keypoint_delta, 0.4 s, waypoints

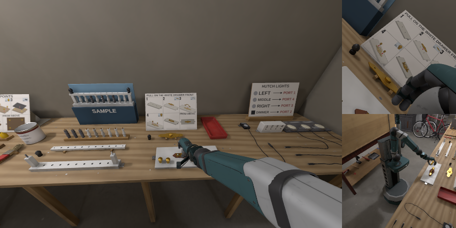R 60 512 443, -11 94 33, -20 -34 92, 35, tips 15 23 124, 21 71 125, 4 74 125. Base. Head 12 31. Camera 1451, 0 52 86, 100 0 0

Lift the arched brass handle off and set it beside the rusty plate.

R535508496493490538504481525t500501500i500497500m500498500 B500500500 E500501
